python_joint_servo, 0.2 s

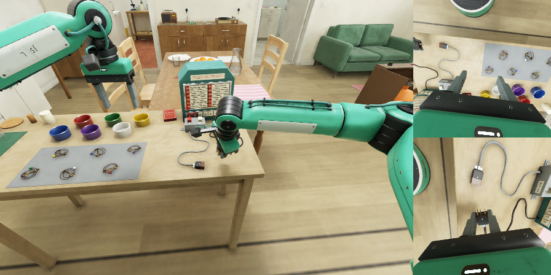R joints 92 33 -93 107 73 -82 150, 605 -103 73, 31 1 -95, 91 27 30, 25. L joints 104 36 -82 86 -79 105 -132, 631 198 266, 0 -2 -100, 8 100 -2, 72. Torso joints 523. Camera 141 -7 525, 77 -7 -63, -9 -100 0
right.servo_j([1.599, 0.584, -1.631, 1.875, 1.274, -1.428, 2.614])
right.gripper.move(0.025)
left.servo_j([1.812, 0.633, -1.428, 1.505, -1.379, 1.841, -2.302])
left.gripper.move(0.072)
torso.move(0.523)

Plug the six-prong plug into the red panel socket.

right.servo_j([1.615, 0.617, -1.655, 1.967, 1.098, -1.337, 2.510])
right.gripper.move(0.001)
left.servo_j([1.808, 0.580, -1.443, 1.497, -1.363, 1.797, -2.311])
left.gripper.move(0.067)
